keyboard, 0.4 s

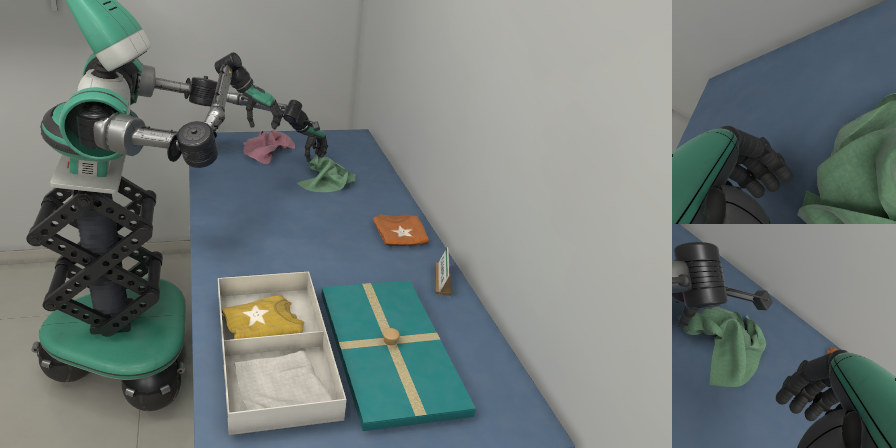R -185 736 1795, 0 100 1, 98 0 19, 52, tips 15 14 124, 21 80 125, 4 80 125, -13 81 121, -28 83 109. L -14 950 2030, 0 100 0, -71 0 -70, 48, tips 15 -15 124, 21 -78 125, 4 -78 126, -12 -79 122, -28 -81 109. Base. Camera 990, 4 52 85, 100 -7 0

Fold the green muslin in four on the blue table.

L> a1 f18 w1
